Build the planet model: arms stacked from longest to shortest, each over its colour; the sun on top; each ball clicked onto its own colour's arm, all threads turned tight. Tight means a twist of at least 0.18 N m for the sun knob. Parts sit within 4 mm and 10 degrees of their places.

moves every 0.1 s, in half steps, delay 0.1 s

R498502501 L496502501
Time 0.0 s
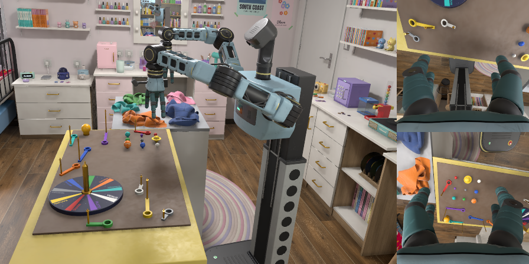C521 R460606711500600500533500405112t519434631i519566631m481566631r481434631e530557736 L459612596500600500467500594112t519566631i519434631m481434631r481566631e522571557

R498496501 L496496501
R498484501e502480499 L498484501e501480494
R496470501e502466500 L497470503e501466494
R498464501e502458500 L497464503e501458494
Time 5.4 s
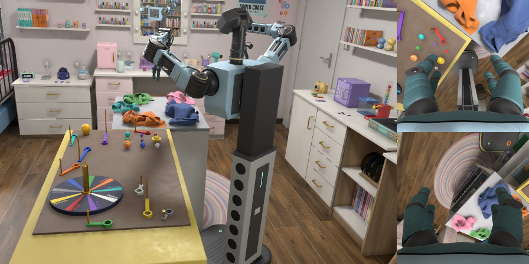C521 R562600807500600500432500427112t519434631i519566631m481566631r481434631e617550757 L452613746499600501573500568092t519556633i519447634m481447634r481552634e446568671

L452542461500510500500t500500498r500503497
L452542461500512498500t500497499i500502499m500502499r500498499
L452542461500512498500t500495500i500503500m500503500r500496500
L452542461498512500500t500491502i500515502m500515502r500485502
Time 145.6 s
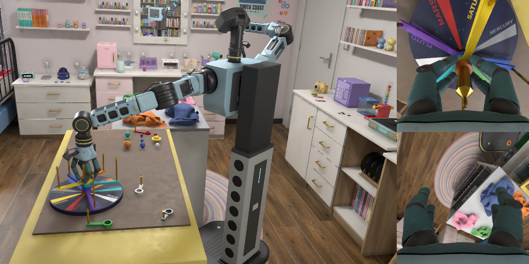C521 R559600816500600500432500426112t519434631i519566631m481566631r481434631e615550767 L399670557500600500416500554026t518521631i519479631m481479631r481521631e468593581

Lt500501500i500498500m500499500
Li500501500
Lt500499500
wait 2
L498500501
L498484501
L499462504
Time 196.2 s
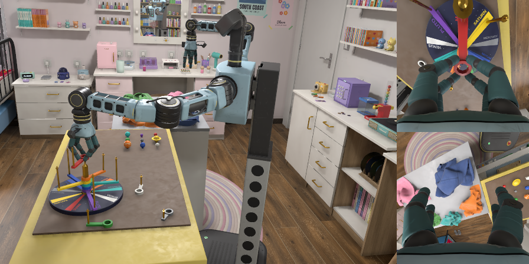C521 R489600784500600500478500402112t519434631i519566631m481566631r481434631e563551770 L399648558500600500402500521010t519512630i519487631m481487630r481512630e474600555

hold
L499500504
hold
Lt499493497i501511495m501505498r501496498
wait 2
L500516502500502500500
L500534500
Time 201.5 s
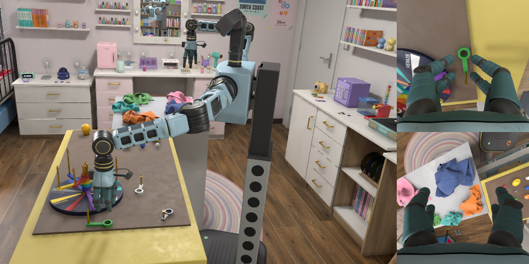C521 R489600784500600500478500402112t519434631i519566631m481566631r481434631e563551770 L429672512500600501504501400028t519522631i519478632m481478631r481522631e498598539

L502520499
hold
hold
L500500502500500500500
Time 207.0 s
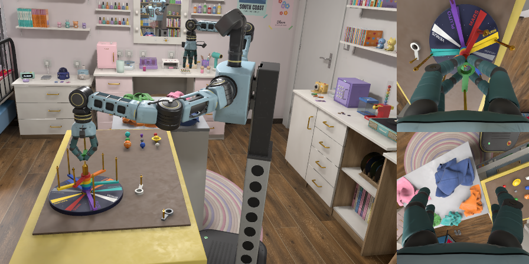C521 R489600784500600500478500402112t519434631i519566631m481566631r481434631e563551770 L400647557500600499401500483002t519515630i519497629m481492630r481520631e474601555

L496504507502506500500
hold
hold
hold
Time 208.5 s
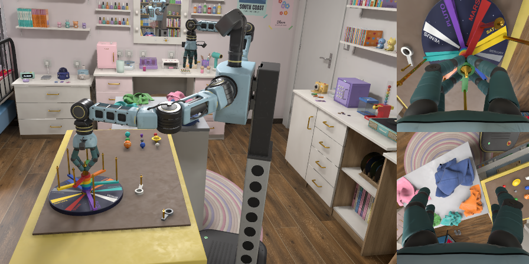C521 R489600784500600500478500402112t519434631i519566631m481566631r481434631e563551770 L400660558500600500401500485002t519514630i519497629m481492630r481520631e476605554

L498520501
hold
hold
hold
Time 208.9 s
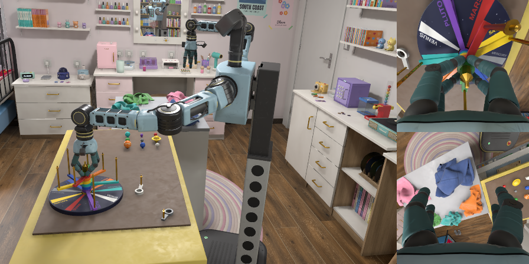C521 R489600784500600500478500402112t519434631i519566631m481566631r481434631e563551770 L400663558500600500401500485002t519514630i519497629m481492630r481520631e476606554

Lt499498499i500504497m500508496r500491497
Lt499502500i500495500m500499499r500495499
Lt499506501i500485501m500490500r500501500
L499504504t500507502i500483502m500487501r500502501
Lt500507502i500483502m500487501r500503501
Lt500505501i500491501m500492501
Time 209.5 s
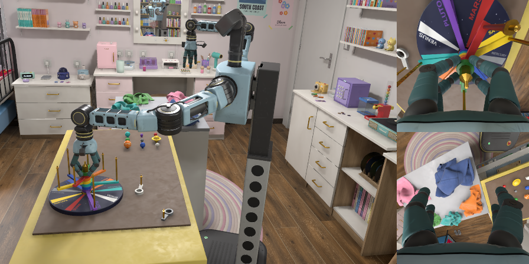C521 R489600784500600500478500402112t519434631i519566631m481566631r481434631e563551770 L400664558500600500401500485021t519520631i519483631m481482631r481521631e476606554

L500500502t500501500i500497500m500497500
hold
hold
hold
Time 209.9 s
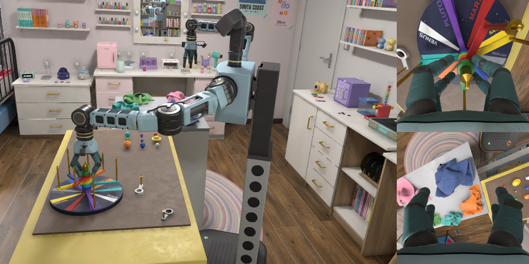C521 R489600784500600500478500402112t519434631i519566631m481566631r481434631e563551770 L400664558500600500401500485029t519523631i519478631m481478631r481522632e476606554

hold
hold
L500490502
L498468501
L501434502
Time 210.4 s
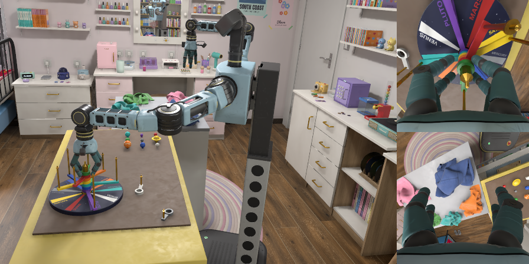C521 R489600784500600500478500402112t519434631i519566631m481566631r481434631e563551770 L400662558500600500401500485028t519522631i519478631m481478631r481523632e476605554

L505398505
L527386509500502500500
L558398515500506500500
L594428520500510498500
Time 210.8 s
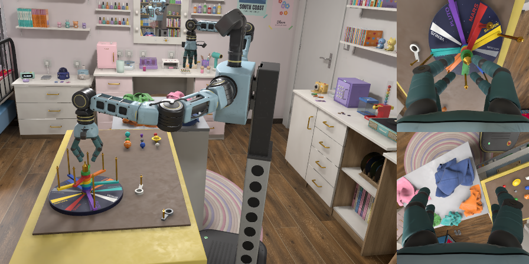C521 R489600784500600500478500402112t519434631i519566631m481566631r481434631e563551770 L405644559499600499401499486028t519522631i519478631m481478631r481523632e479600550

L625462526500514498500
L641502530500516498500
L642538533501516496500
L628576531503514497500
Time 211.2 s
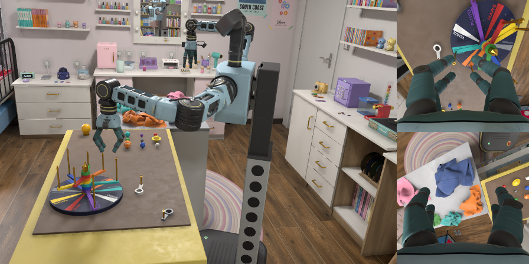C521 R489600784500600500478500402112t519434631i519566631m481566631r481434631e563551770 L427641563498600498400498495028t519522631i519478631m481478631r481523632e499594539

L607608526503510495500
L583628521503508497500
L564636516503506497500
L546620512
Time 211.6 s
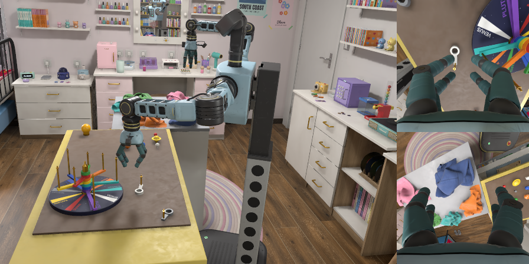C521 R489600784500600500478500402112t519434631i519566631m481566631r481434631e563551770 L444661566499600499400499500028t519522631i519478631m481478631r481523632e510589536

L529592507500504498500
L515558506
L507530504
L503514505
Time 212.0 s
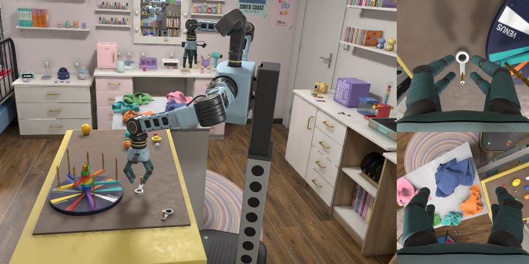C521 R489600784500600500478500402112t519434631i519566631m481566631r481434631e563551770 L448674567500600500400500502028t519522631i519478631m481478631r481523632e510590536

hold
hold
hold
L498516501
L498532501500498500500
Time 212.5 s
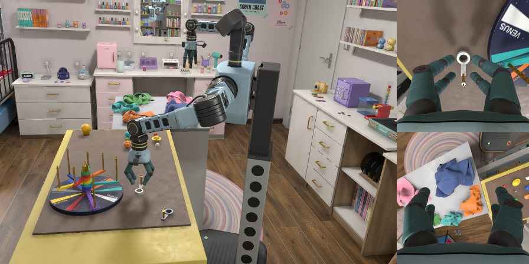C521 R489600784500600500478500402112t519434631i519566631m481566631r481434631e563551770 L448675567500600500400500502028t519522631i519478631m481478631r481523632e510590536

L497550503
L497556503
L497552503
L498538501
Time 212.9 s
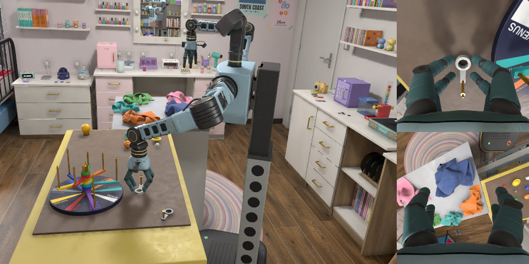C521 R489600784500600500478500402112t519434631i519566631m481566631r481434631e563551770 L448684567500600500400500501028t519522631i519478631m481478631r481523632e506593537

L500522502
L500510502
hold
Lt500494500i500504500m500505500r500494500
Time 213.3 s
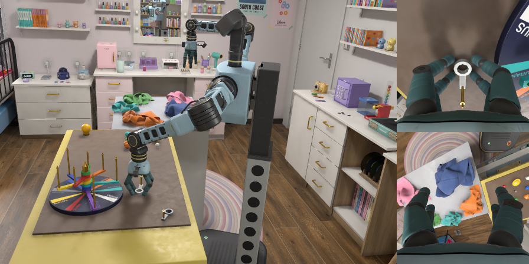C521 R489600784500600500478500402112t519434631i519566631m481566631r481434631e563551770 L448687567500600500400500501028t519522631i519478631m481478631r481523631e506594537

hold
Lt500494500i500504500m500505500
Lt500494500i500504501m500505500r500494500
Lt500494500i500504501m500505500r500494500
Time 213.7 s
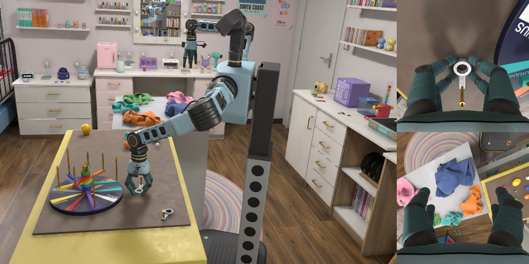C521 R489600784500600500478500402112t519434631i519566631m481566631r481434631e563551770 L447687567499600500400499501017t519515631i519482631m481483631r481519632e506594537

Lt500494500i500505500m500505500r500494500
Lt500500499i500506500m500500499r500494500
Li500506499m500499499
Li500506499r500499499
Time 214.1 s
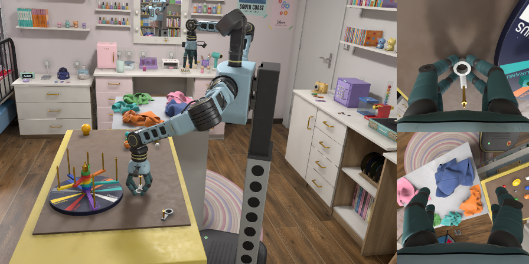C521 R489600784500600500478500402112t519434631i519566631m481566631r481434631e563551770 L448686567499600500400499501011t519514631i519486632m481483631r481514632e506594537

Li500506499
hold
Li500506499m500499500
Lt500501500
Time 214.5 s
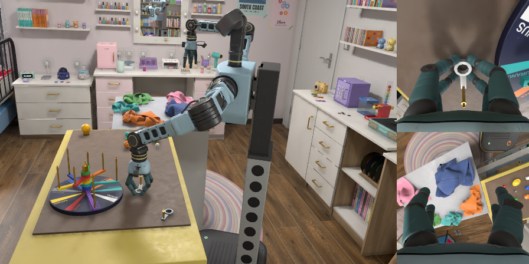C521 R489600784500600500478500402112t519434631i519566631m481566631r481434631e563551770 L448687567500600500400500501009t519514631i519489631m481483631r481515631e506594537

Li500506499
Li500504499
Lt500497499i500506498m500504499r500494498
Lt500493498i500510495m500509497r500489496
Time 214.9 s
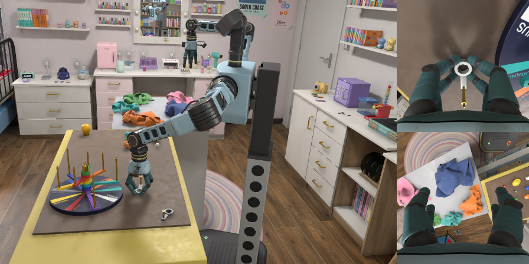C521 R489600784500600500478500402112t519434631i519566631m481566631r481434631e563551770 L448687567500600500400500501009t519515631i519490631m481483631r481515631e506594537

Lt500492497i500512494m500511496r500487495
hold
hold
L500482502500502500500t500497499i500510496
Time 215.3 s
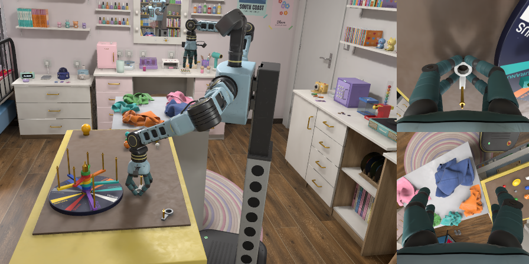C521 R489600784500600500478500402112t519434631i519566631m481566631r481434631e563551770 L448687567500600500400500501002t519510629i519492630m481486629r481514631e506594537

L498460501500506498500
L491424502500514500500
L485396500500526500500e528480495
L477376500500542500500
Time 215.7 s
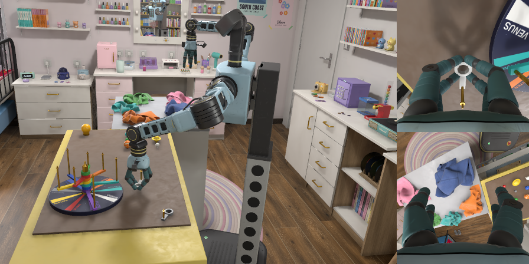C521 R489600784500600500478500402112t519434631i519566631m481566631r481434631e563551770 L447676567500600500400500509002t519510629i519492630m481486629r481514631e509591536

L469366498500558498500
L462372496500574498500
L454382494498584500500
L450402493500588500500
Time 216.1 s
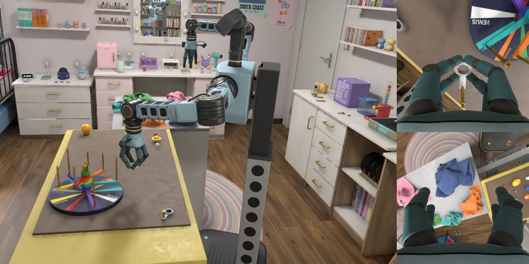C521 R489600784500600500478500402112t519434631i519566631m481566631r481434631e563551770 L441653566500600500412500547002t519510629i519492630m481487629r481514631e509590536

L446422492500590500500
L444446494500590500500
L438466492498590500500
L434486491498590500500
